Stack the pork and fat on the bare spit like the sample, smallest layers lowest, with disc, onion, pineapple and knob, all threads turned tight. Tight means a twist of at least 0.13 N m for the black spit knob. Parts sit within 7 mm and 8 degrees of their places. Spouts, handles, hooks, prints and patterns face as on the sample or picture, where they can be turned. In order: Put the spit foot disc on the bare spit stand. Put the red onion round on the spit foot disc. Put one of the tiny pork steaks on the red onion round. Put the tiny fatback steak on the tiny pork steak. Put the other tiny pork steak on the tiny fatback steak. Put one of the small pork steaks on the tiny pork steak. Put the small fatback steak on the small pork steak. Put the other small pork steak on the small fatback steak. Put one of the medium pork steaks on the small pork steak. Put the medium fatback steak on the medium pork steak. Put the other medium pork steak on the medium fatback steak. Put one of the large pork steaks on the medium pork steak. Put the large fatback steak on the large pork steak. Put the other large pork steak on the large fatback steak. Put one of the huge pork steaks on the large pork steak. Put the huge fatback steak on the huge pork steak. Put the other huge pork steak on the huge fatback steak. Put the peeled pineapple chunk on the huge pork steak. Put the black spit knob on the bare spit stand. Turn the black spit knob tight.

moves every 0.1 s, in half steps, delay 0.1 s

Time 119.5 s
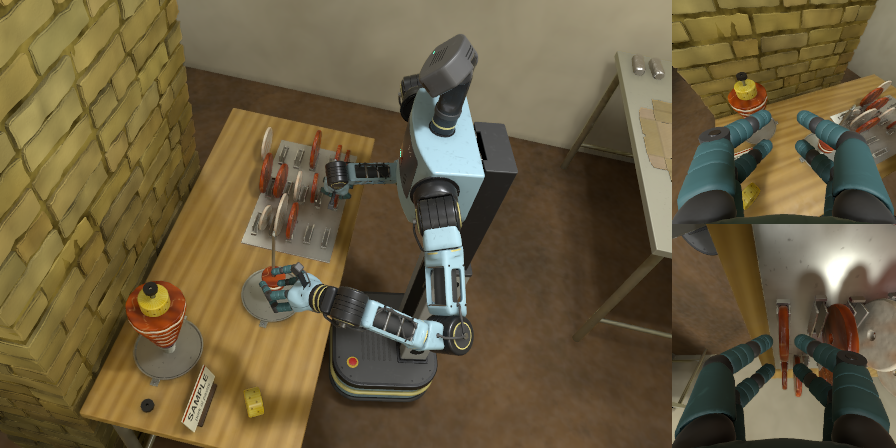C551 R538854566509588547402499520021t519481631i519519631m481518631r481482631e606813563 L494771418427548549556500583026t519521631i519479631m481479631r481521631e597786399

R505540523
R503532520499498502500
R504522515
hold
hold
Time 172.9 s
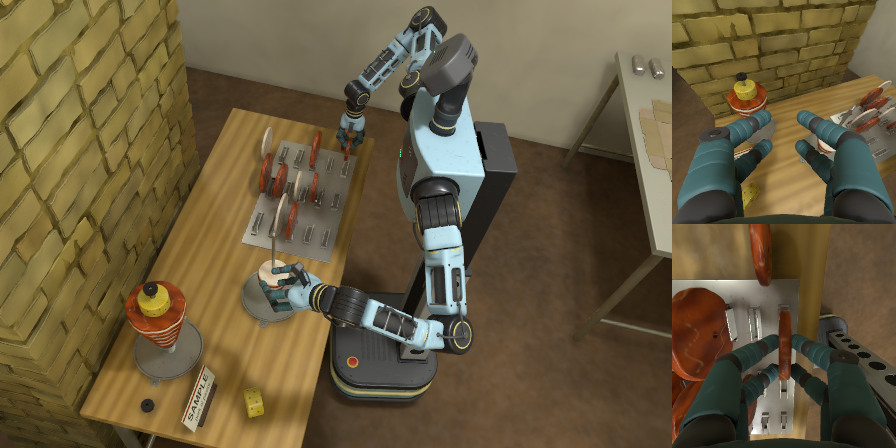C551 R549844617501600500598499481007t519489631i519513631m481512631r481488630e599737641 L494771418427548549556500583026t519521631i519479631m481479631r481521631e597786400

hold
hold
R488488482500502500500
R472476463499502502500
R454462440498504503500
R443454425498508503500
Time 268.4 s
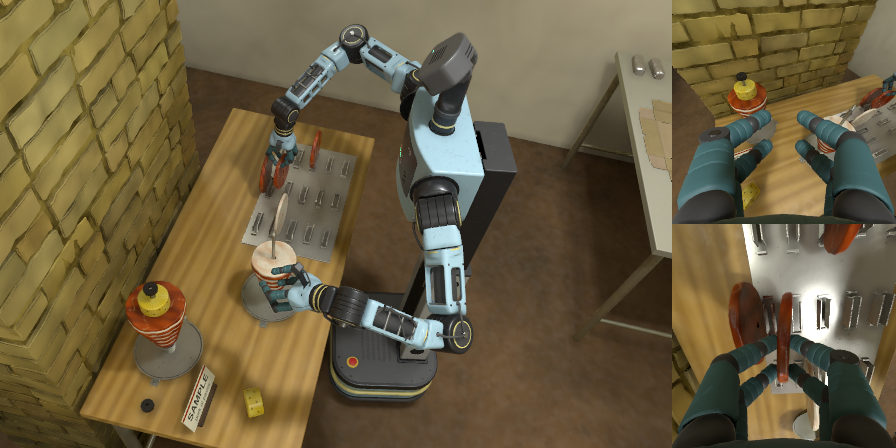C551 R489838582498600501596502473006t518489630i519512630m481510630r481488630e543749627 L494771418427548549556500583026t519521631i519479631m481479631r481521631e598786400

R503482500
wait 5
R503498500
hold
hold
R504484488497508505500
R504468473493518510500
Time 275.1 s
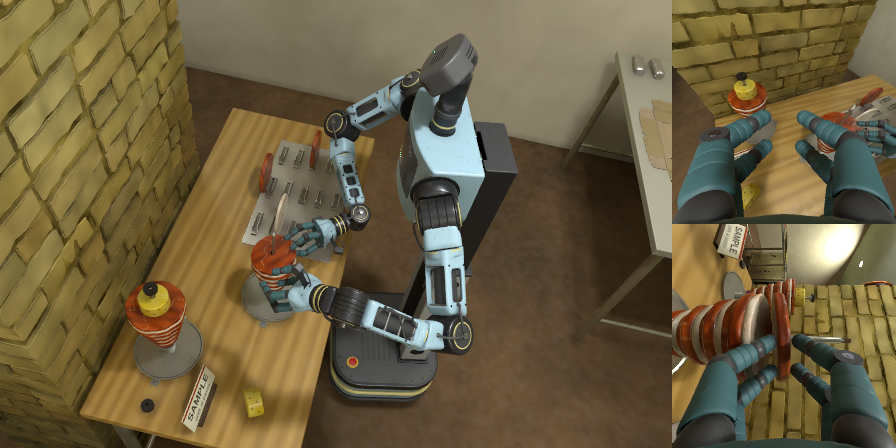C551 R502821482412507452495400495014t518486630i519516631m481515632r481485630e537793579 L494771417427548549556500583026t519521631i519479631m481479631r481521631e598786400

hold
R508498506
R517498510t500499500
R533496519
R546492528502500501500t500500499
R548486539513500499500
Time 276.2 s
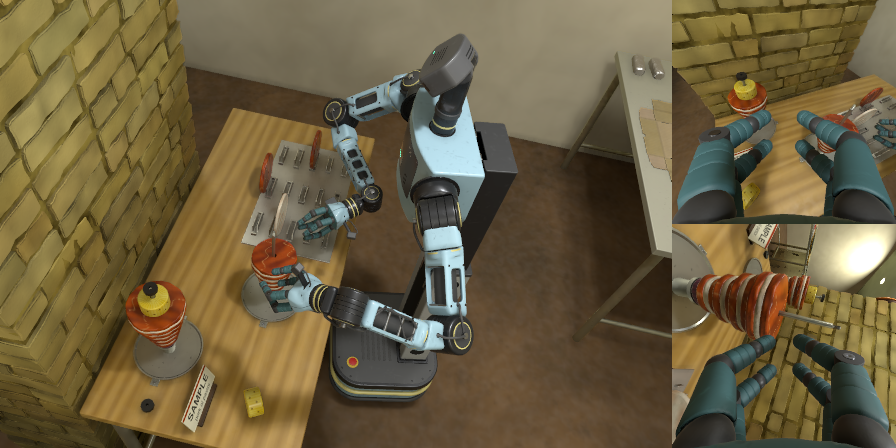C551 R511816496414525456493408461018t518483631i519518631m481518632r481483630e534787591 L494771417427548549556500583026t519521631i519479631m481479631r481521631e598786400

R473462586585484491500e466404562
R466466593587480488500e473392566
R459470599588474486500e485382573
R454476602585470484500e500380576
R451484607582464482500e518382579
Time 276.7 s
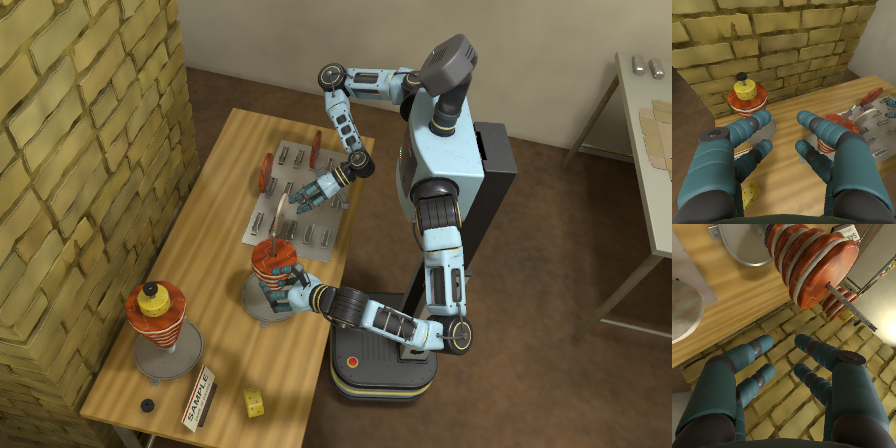C551 R503810516423556469499450414021t518482631i519519631m481519631r481482631e529764606 L494771417427548549556500583026t519521631i519479631m481479631r481521631e598786400

R449490611578462479500
R449500613576458476500
R446508614573454473500
R446518614568450470500
R446526614565446467500
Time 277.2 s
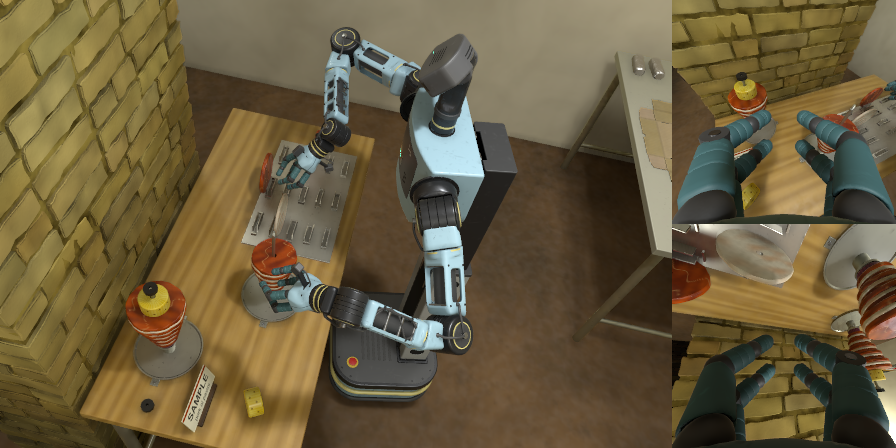C551 R493811538440579484522497403021t518482631i519519631m481519631r481482631e535748618 L494771418427548549556500583026t519521631i519479631m481479631r481521631e597786400

R449534611561444465500
R453542609558440463500e499472494
R456548601552438461500e487480484
R459554596549436459500
R464556589544436455500
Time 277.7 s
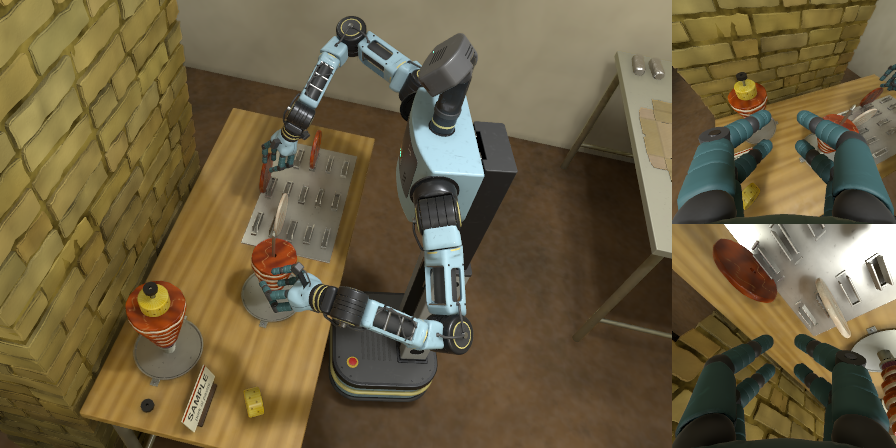C551 R483820561468595502564523427021t518482631i519519631m481519631r481482631e538740621 L494771418427548549556500583026t519521631i519479631m481479631r481521631e598786400

R467558585540436455500
R472554574535438454500
R475550563528442456500
R483542549521450461500
R488536538515462469500
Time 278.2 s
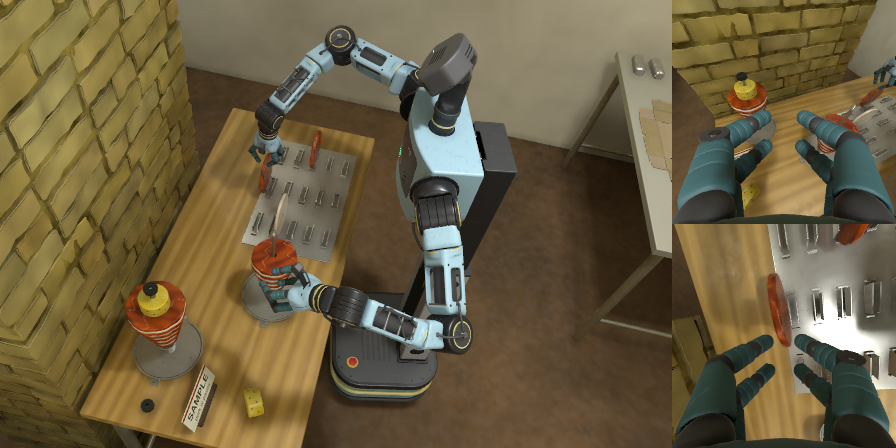C551 R476832578496598519595510469021t518482631i519519631m481519631r481482631e531743613 L494771418427548549556500583026t519521631i519479631m481479631r481521631e598786400

R495522524508476481500
R499510512
hold
hold
hold
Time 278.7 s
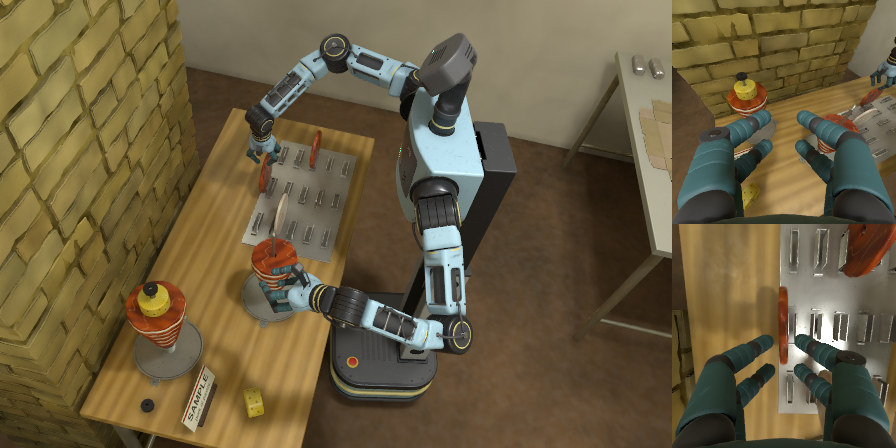C551 R475836582504597524599500483021t518482631i519519631m481519631r481482631e528747608 L494771418427548549556500583026t519521631i519479631m481479631r481521631e598786400

R500504503
R501512506503500500500
R501524508
R505536511
R504542512
R505544513
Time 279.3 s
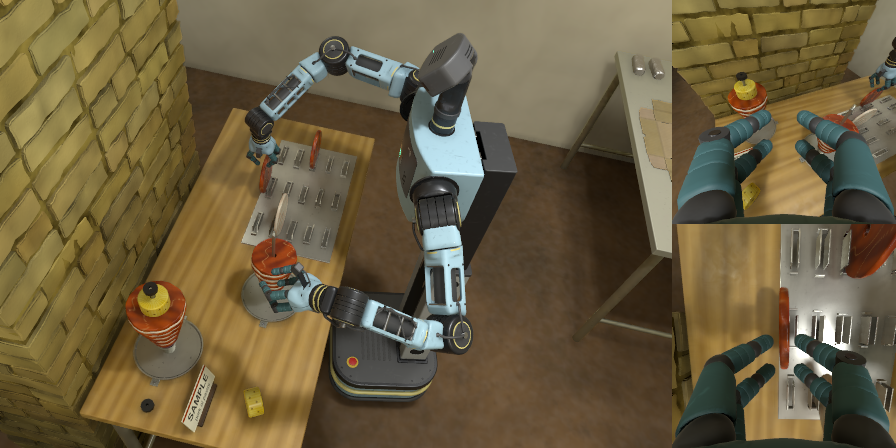C551 R475840583505597525599500483021t518482631i519519631m481519631r481482631e527749607 L494771417427548549556500583026t519521631i519479631m481479631r481521631e598786400

R505536511e497516493
R504524508e496510492
R502512504
hold
hold
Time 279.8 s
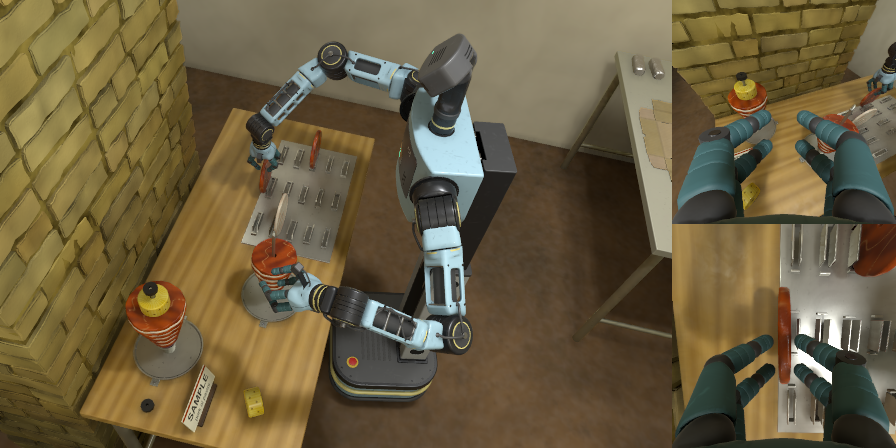C551 R475847585505597525599500483021t518482631i519519631m481519631r481482631e527752606 L494771418427548549556500583026t519521631i519479631m481479631r481521631e598786400

Rt500505500i500495500m500496500r500505500
hold
Rt500505500i500495500m500496500
Rt500505500i500495500m500496500r500505500
Rt500505500i500497500m500496500r500505500
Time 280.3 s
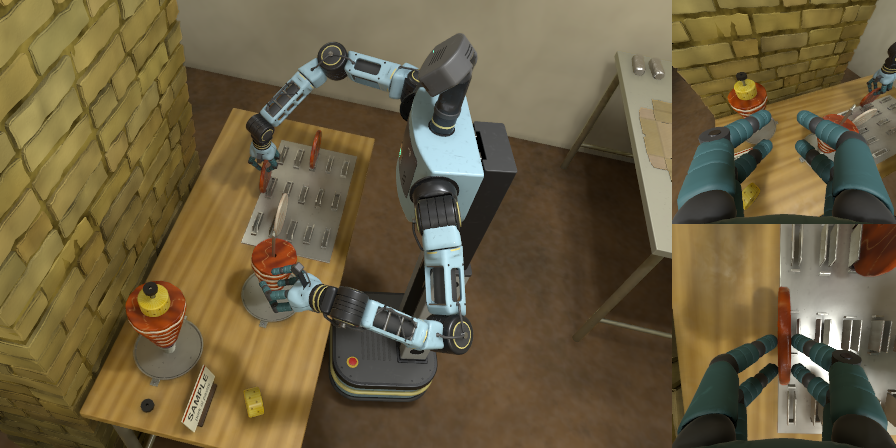C551 R475847585505597525599500483012t518486631i519515631m481515631r481486631e527752606 L494771418427548549556500583026t519521631i519479631m481479631r481521631e598786400

Rt500500499i500500499m500499500r500502500
Rt500507497i500488495m500490496r500510496
Rt500514493i500477489m500480490r500520490
R502498501t500519490i500470484m500473485r500527484
R502492501
R502484501i500473484r500525485
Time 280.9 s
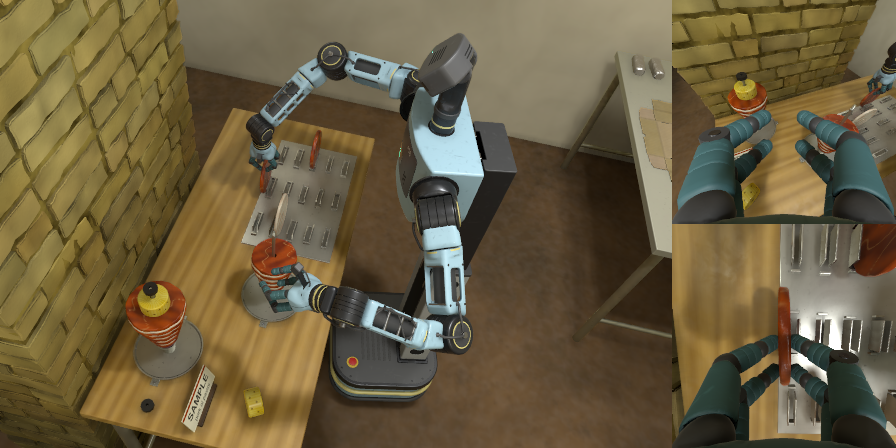C551 R475847585505597525599500483006t518490630i519512631m481512630r481490631e527752606 L494771418427548549556500583026t519521631i519479631m481479631r481521631e598786400

R502468501
R504454501
R503438500
R503430500
R502432501
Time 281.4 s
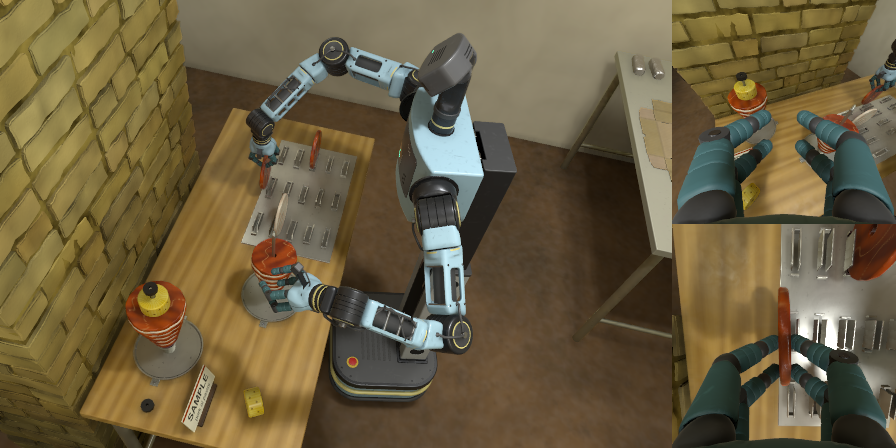C551 R475841585504597525599500483006t518490630i519512631m481512630r481490630e528749608 L494771418427548549556500583026t519521631i519479631m481479631r481521631e598786400

R503444500e505470506
R502464501
hold
hold
hold
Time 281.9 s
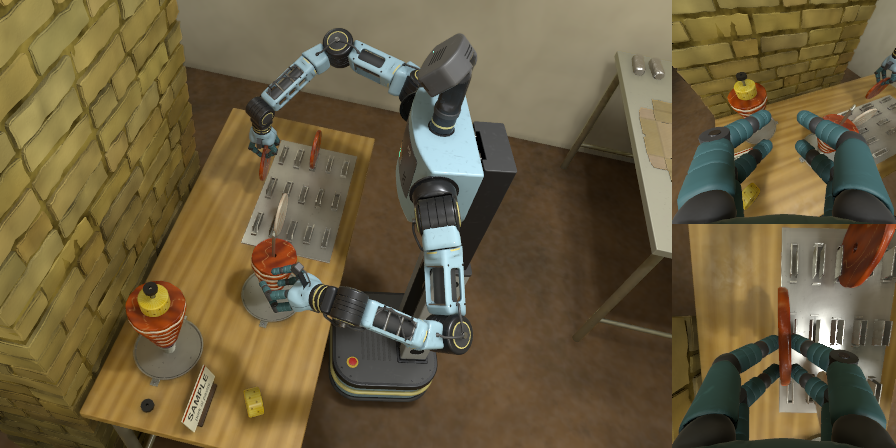C551 R475831585505597525599500483006t518490630i519512631m481512630r481490630e529743610 L494771418427548549556500583026t519521631i519479631m481479631r481521631e598786400

R507484490497508508500
R511470478496516517500
R515454462491526526500
R517444451487534532500
R520434438481542538500
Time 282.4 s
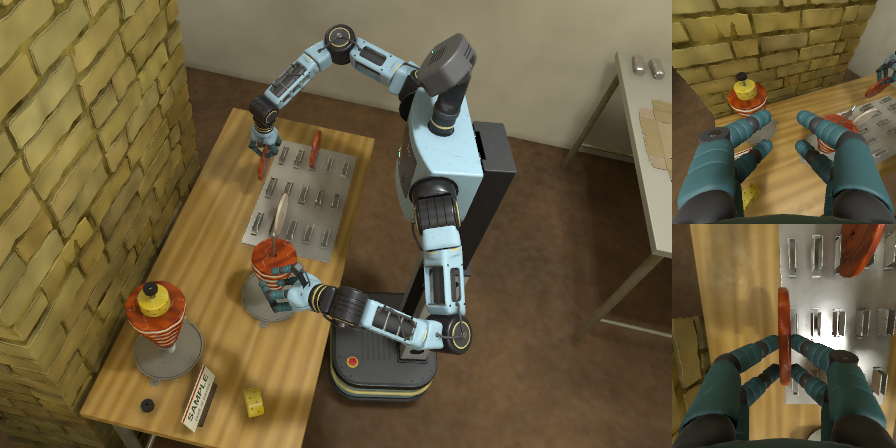C551 R476827581499597522597507475006t518490630i519512631m481512630r481490630e531741613 L493771418427548549556500583026t519521631i519479631m481479631r481521631e598786400

R521426429474548543500
R523418419468552546500e527468524
R525414412462556547500e527468521
R527410406458558546500t500517492
R529410403452558544500
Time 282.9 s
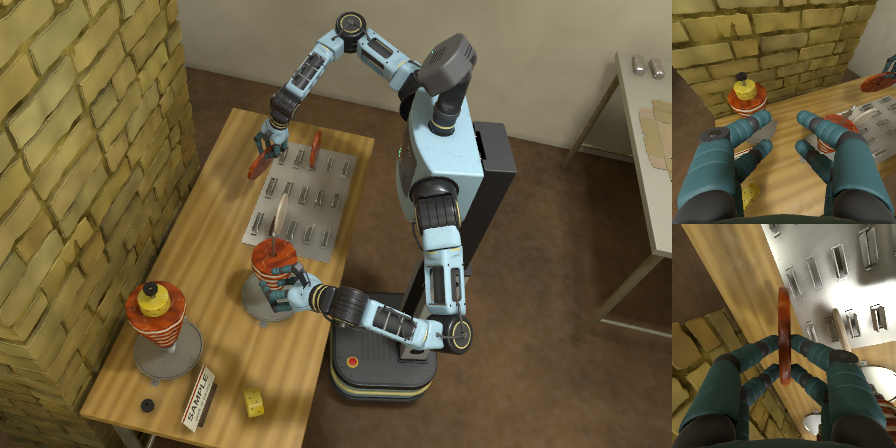C551 R480809563470595507572528436006t518490630i519512631m481512630r481490630e539733620 L494771418427548549556500583026t519521631i519479631m481479631r481521631e598786400

R529412400446556542500
R528414398441554542500
R528416395436552538500
R529420393433550536500
R530426392428546532500e469500464
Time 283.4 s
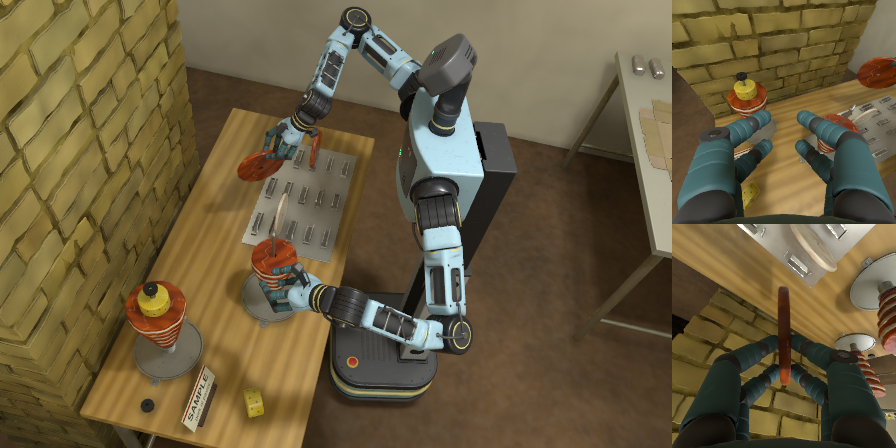C551 R484792543444582491536514408006t518490630i519512631m481512630r481490630e539731619 L494771418427548549556500583026t519521631i519479631m481479631r481521631e598786400

R530432392425542530500e461506451
R530442392420538529500e455518446
R529450393417534527500e450534435
R532462395414528525500e449552430
R532474400413524522500e451564424
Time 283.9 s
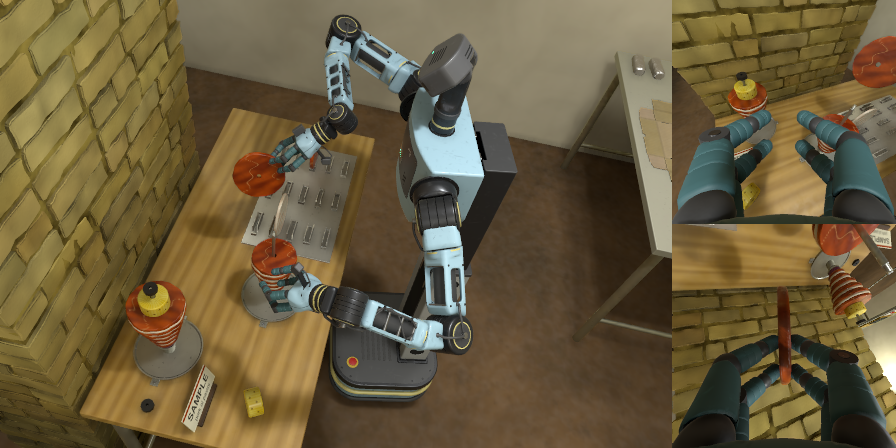C551 R489778519422557474507466406006t518490630i519512631m481512630r481490630e530733608 L494771417427548549556500583026t519521631i519479631m481479631r481521631e598786400

R534490404412520521500e455578414
R533504408411516518500e464592416 Le503496500
R537522416410508517500e478604421
R542538424408502516500e492612425
R543550432412498514500
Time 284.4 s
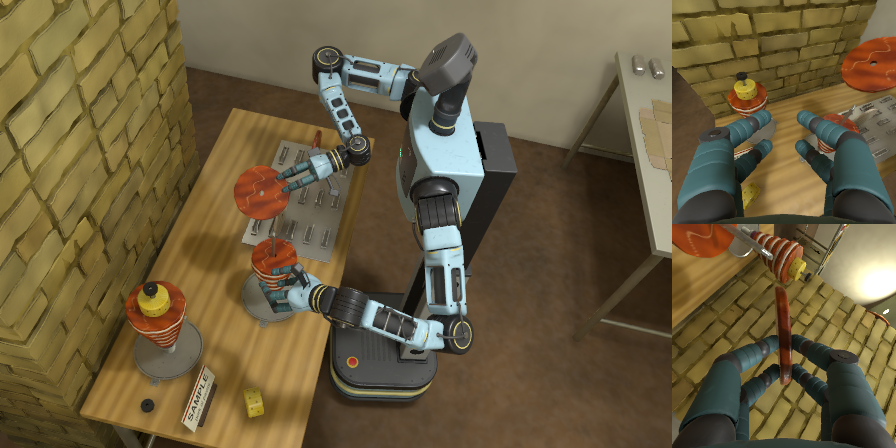C551 R495776497411523461503417445006t518490630i519512631m481513630r481490630e521750590 L494772417427548549556500583026t519521631i519479631m481479631r481521631e598786400

R543560442418494513500t500516493m500473485r500524486
R542564454429490511500
R536562467444490510500e523578460
R526546481465492507500e516546474
R512528494e508522486
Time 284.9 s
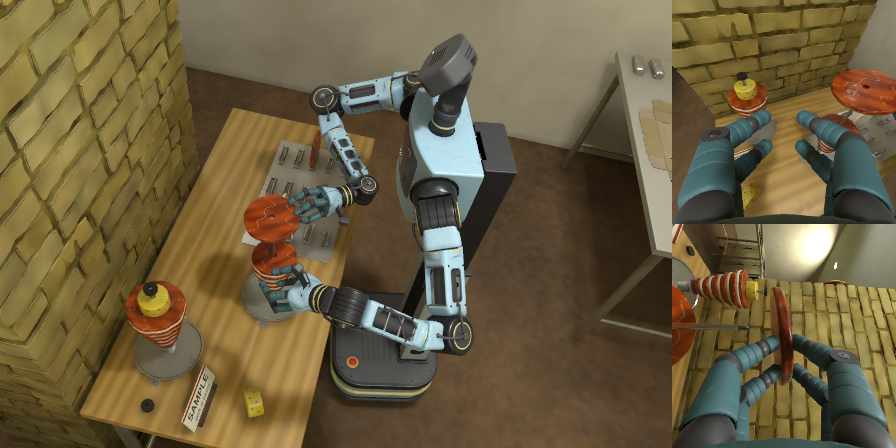C551 R504787484412491453510401500006t518490630i519512631m481513631r481491630e524773578 L494771417427548549556500583026t519521631i519479631m481479631r481521631e598786400

R504512501e503508495
Ri500471483m500472484r500523487e501502498
hold
hold
hold
hold
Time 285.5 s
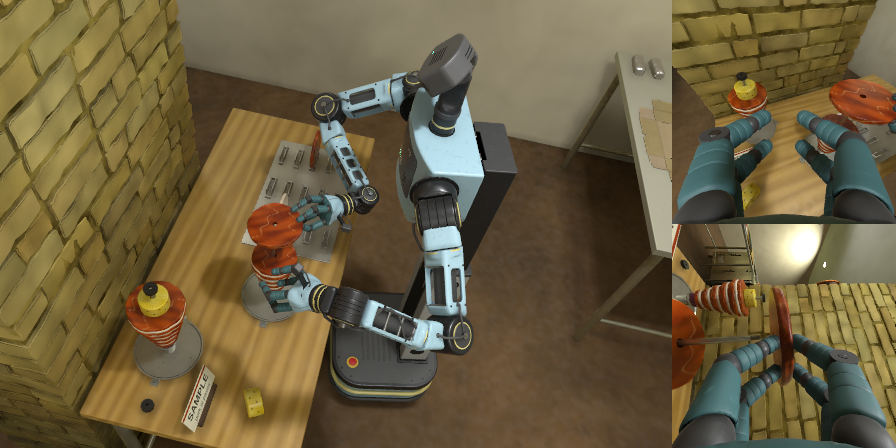C551 R505791483413486453512401507006t518490630i519513631m481513631r481491630e525776576 L494771417427548549556500583026t519521631i519479631m481479631r481521631e598786400

hold
hold
R502496504
hold
hold
R502496504498500503500
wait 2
R502500501497500505500t501515494m500471483
R502504501495500507500
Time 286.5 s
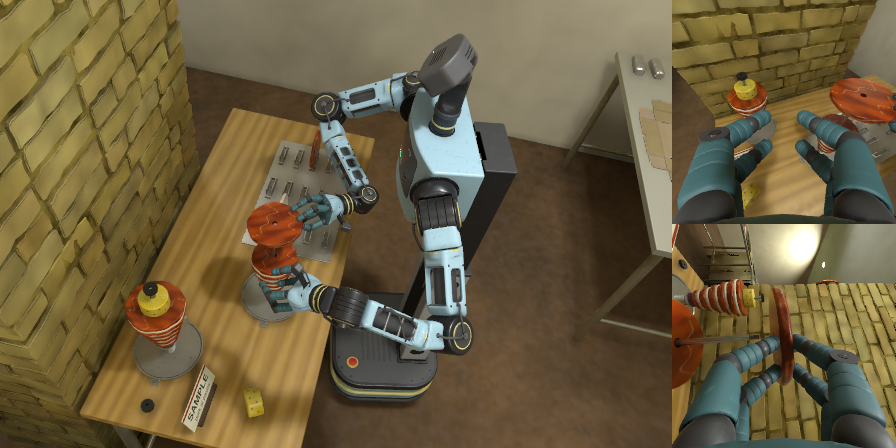C551 R505790483413486453512401508006t518490630i519513631m481513631r481491630e525775577 L494771417427548549556500583026t519521631i519479631m481479631r481521631e598786400

R501510498494500508500
R501514498494500508500
R500520500495500507500
R502526501
R503540502e507514490
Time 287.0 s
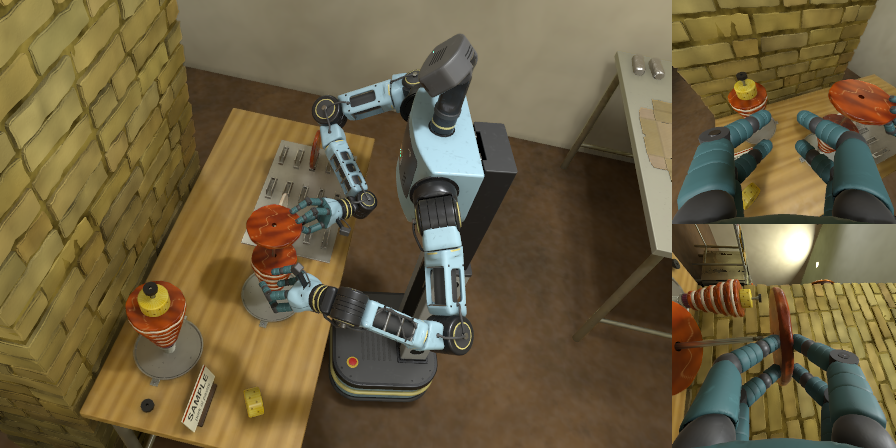C551 R504793483414481453516402511006t519491630i519513631m481513631r481491630e526778575 L494771417427548549556500583026t519521631i519479631m481479631r481521631e598786400

R503552502500500500500e510520490
R503570502502500494500e513524489
R503582502506500487500t500514493i500470482r500522488e516528494
R503584502511500481500e514524498
R502576504512500476500e512518501
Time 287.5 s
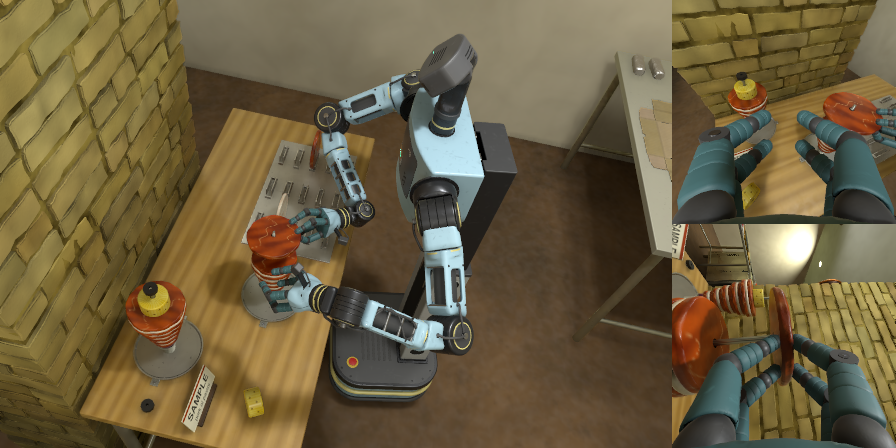C551 R504808483413485453512401509006t519491630i519513631m481513631r481491630e529783573 L494771417427548549556500583026t519521631i519479631m481479631r481521631e598786400

R500556503509500480500
R502538501509500484500t500511496i500477488m500478488r500517492
R502518501t500504499i500492497m500492497r500506498
Rt500499500i500501500m500501500r500499500
Rt500497500i500503500m500503500r500497500
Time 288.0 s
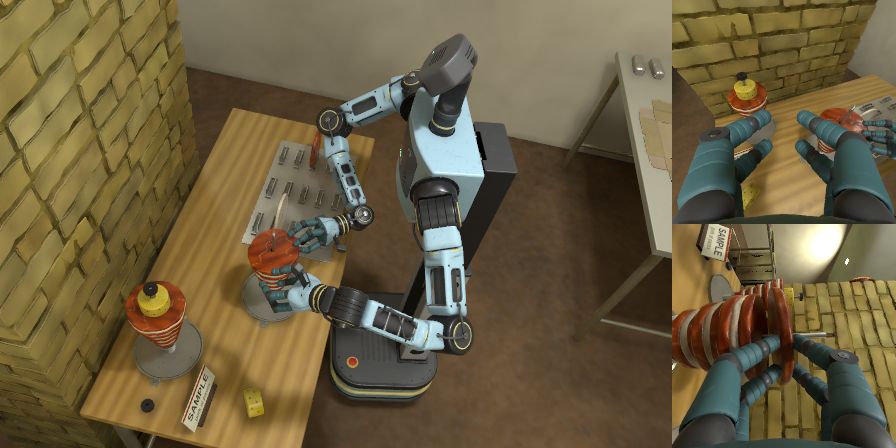C551 R504818482412499452500400502007t518490630i519513631m481513631r481490630e530785574 L494771417427548549556500583026t519521631i519479631m481479631r481521631e598786400

Rt500496500i500504500m500504500r500496500
hold
Rm500501500
Rt500500499i500501499
hold
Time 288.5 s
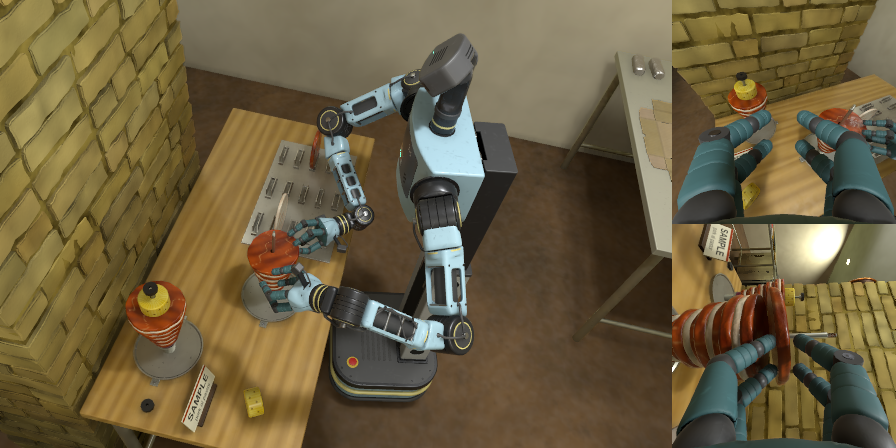C551 R504818483412499452500400502017t518484630i519518632m481518631r481485630e530785574 L494771417427548549556500583026t519521631i519479631m481479631r481521631e598786400

hold
Rr500501499
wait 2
R508498506t500502499
R517498510t500502500
R535498520
R548498529501500498500t500502500r500502500
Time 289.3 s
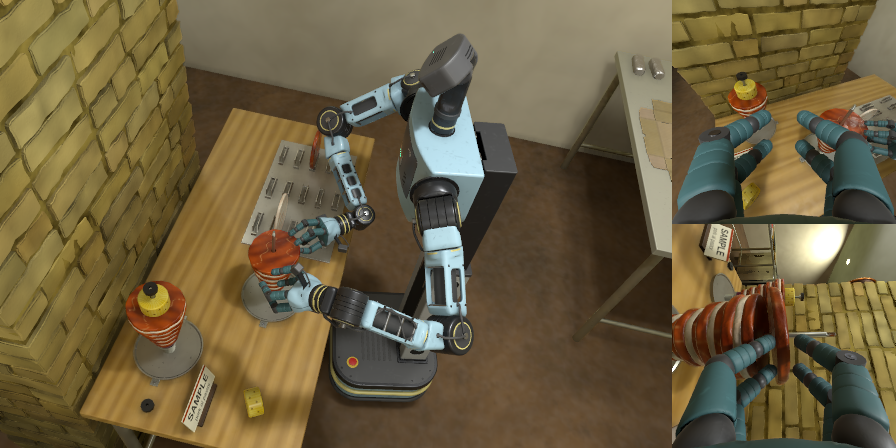C551 R506818484412500452500400502018t518484630i519518631m481518631r481484630e531786575 L493771417427548549556500583026t519521631i519479631m481479631r481521631e598786400

R550494540514498498500t500503499e495492524
R538488547530496499500
R521484554547492499500t500499501r500499501
R506482558562488500500t500497501m500499499r500498501e467430553
R494480564574482499500t500497501i500499500m500499500r500497501e464406561
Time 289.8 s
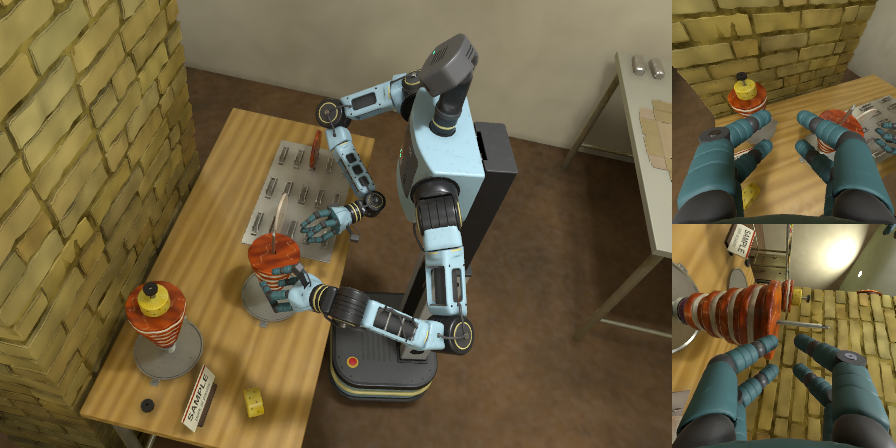C551 R514817492414510450499402483016t518486630i519518631m481518631r481485630e529783580 L494771417427548549556500583026t519521631i519479631m481479631r481521631e598786400

R487480570582476499500t500498501r500498501e467384565
R481484575584470499500e477370570
R476488579582466499500
R471494582580462498500e512374587
R467500585578456497500e535398599 Le498498499
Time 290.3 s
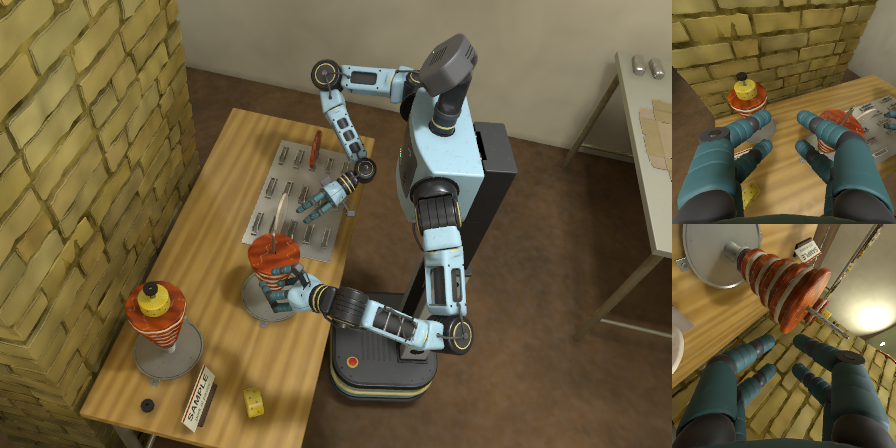C551 R509815509426544449510432427018t518483631i519517631m481517631r481483631e524753598 L494771417427548549556500583026t519521631i519479631m481479631r481521631e598786400

R465508588577452496500e550418602
R465516588574446496500e555432588
R466522586569442495500e550434567
R465530583565438495500e538432539
R466536579560434491500e526432518
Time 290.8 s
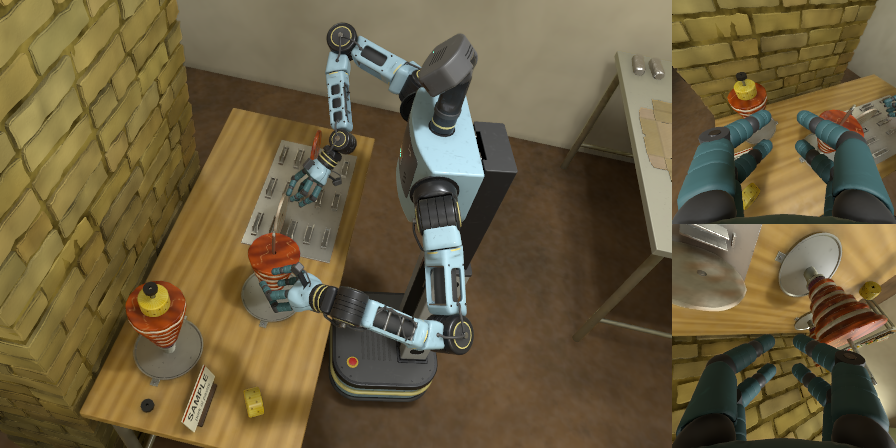C551 R503819526445570455539473412018t518483631i519517631m481517631r481483631e532741614 L494771418427548549556500583026t519521631i519479631m481479631r481521631e598786400

R467542577556430490500e509426487
R470544574551428490500e495432465
R470544570549426490500e486454461
R473544562545424488500e482490470
R477542553539424486500e483532490
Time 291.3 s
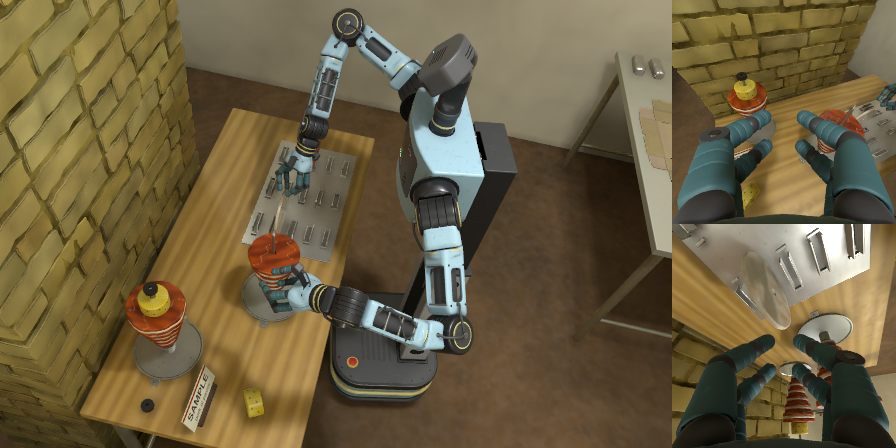C551 R496830543475591466582502443018t518483631i519517631m481517631r481483631e534727612 L494771417427548549556500583026t519521631i519479631m481479631r481521631e598786400

R488538541530430485500e489556509
R494530533522442486500e492566514
R499518522513462489500e494550508
R502508511506480495500
hold
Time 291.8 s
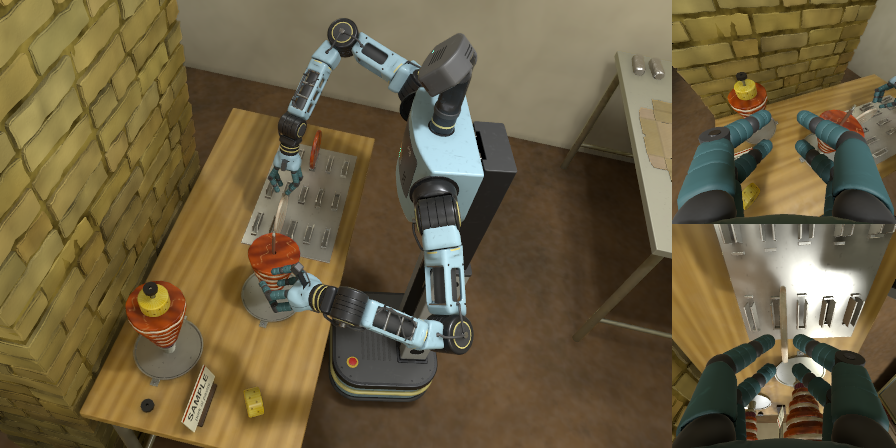C551 R494836549494597475597500477018t518483631i519517631m481517631r481483631e533736614 L494771418427548549556500583026t519521631i519479631m481479631r481521631e598786400

hold
hold
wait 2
R502500501
R502502501
hold
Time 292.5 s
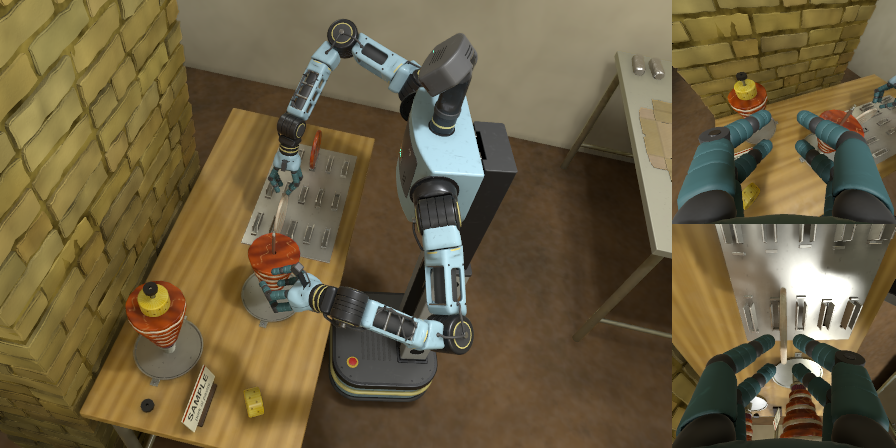C551 R494836549495597475598500479018t518483631i519517631m481517631r481483631e533737614 L494771418427548549556500583026t519521631i519479631m481479631r481521631e598786400

R502500501
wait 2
R500504500
R500510497e495518497
R500524493502500501500e494534498
R500536490e492546497
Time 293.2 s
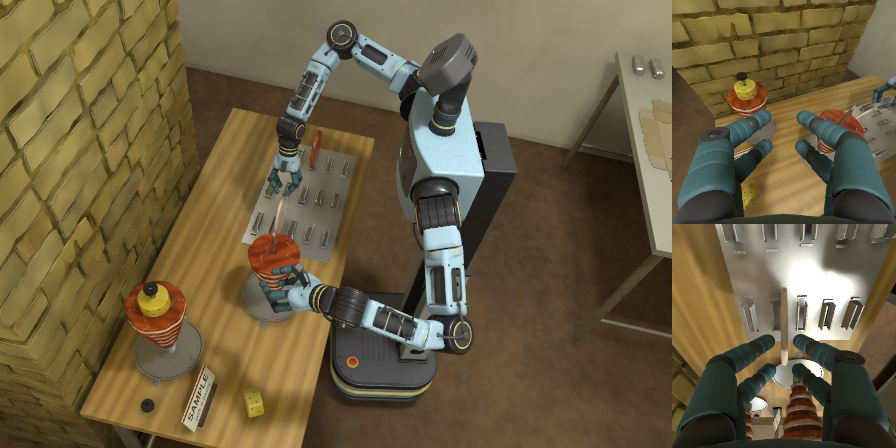C551 R493838549495597476598500479018t518483631i519517631m481517631r481483631e532740613 L494771418427548549556500583026t519521631i519479631m481479631r481521631e598786400

R500544490e492548494
R500544490e492548494
R500536493e498542496
R501524496e500530500
Re502520501
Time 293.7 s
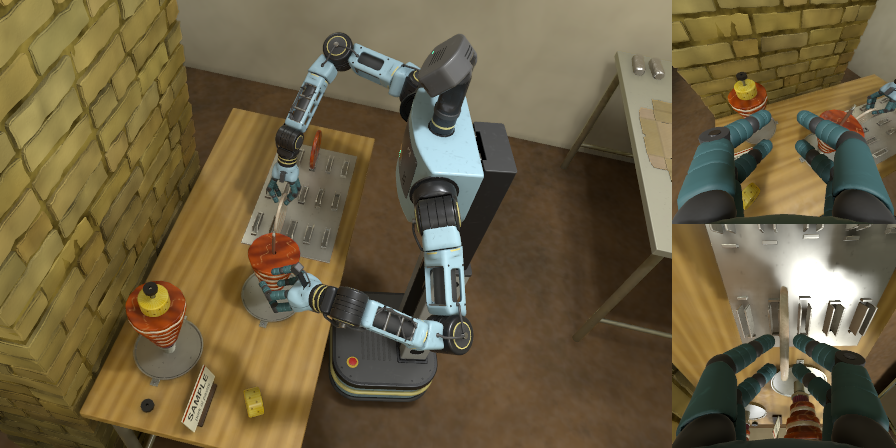C551 R493846546495597476598500479018t518483631i519517631m481517631r481483631e531749612 L494771417427548549556500583026t519521631i519479631m481479631r481521631e598786400

hold
R502500501
Rt500506500i500496500m500495500r500505500
hold
Rt500506500i500496500m500495500r500505500
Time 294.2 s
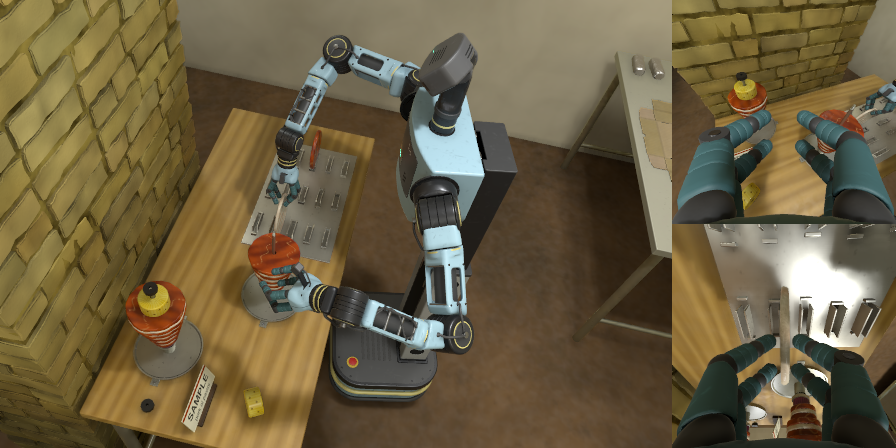C551 R493847546494597476598500479013t518486631i519516631m481515631r481485631e531751613 L494771418427548549556500583026t519521631i519479631m481479631r481521631e598786400

Rt500506500i500496500m500495500r500505500
Rt500506500i500496501m500499500r500505500
Rt500502499i500499500m500498499r500501499
Rt500507496i500489495m500487494r500511495
Rt500514492i500478488m500476488r500521489
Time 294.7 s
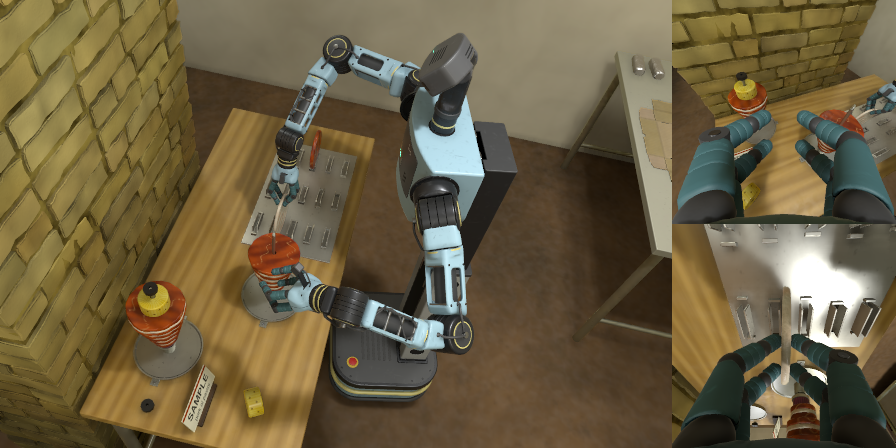C551 R493847546494597476598500479006t518491632i519513632m481512631r481489631e531750613 L494771417427548549556500583026t519521631i519479631m481479631r481521631e598786400

R502498501t500519489i500472483m500471483r500527483
R502492501t500518490i500473484m500473484r500527484
R502484501t500517491
R502470501r500526485
R504456501
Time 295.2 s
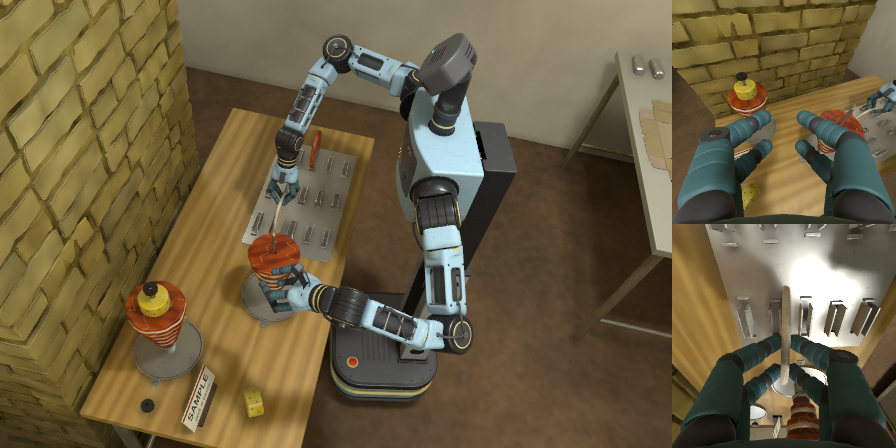C551 R493846546494597476598500479002t519493630i519511630m481510631r481491630e531750613 L494771418427548549556500583026t519521631i519479631m481479631r481521631e598786400

R504438501
R503430502
R502432501e511468513
R502444501e509470509
R502464501
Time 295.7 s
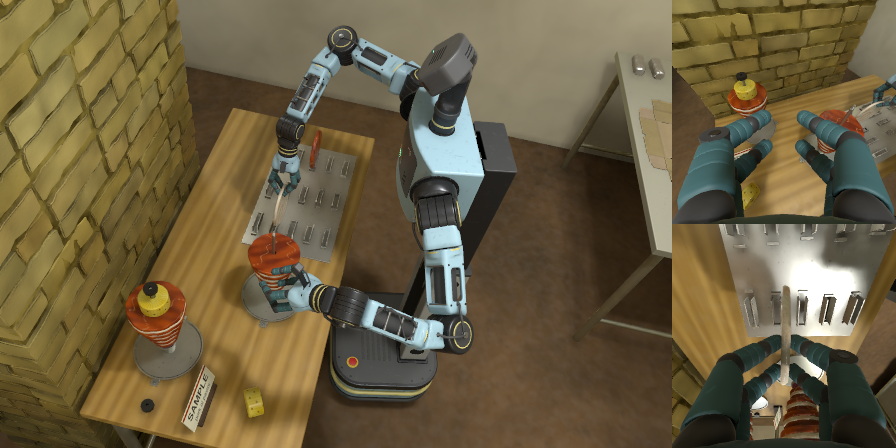C551 R493832546494597476598501479002t519493630i519511630m481510631r481491630e534743616 L494771418427548549556500583026t519521631i519479631m481479631r481521631e598786400

hold
hold
hold
R502476494493514503500
R502454484487530508500
R502426472478548514500
